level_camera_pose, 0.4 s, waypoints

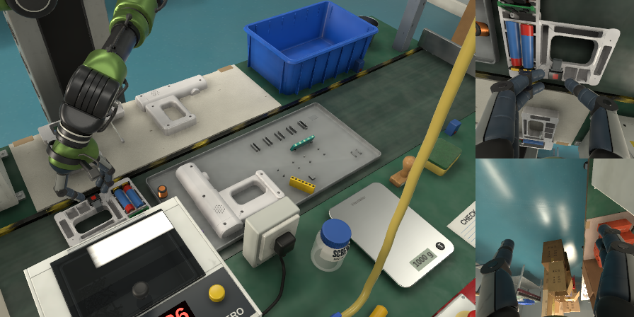R -794 475 695, -27 95 -14, 45 0 -89, 126, tips 0 -75 146, 12 74 147, -12 74 147. L -284 665 530, 4 100 3, -77 5 -63, 31, tips 0 24 145, 12 -24 147, -12 -24 147. Base. Camera 1469, 3 72 69, 100 -4 0
R301619424473595486545500411126t500500500i500500500m500500500 L429666383504600503423505437031t500500500i500500500m500500500 B500500500

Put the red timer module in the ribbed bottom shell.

R302619424 L433663382504600503414504448031t500499500m500501500
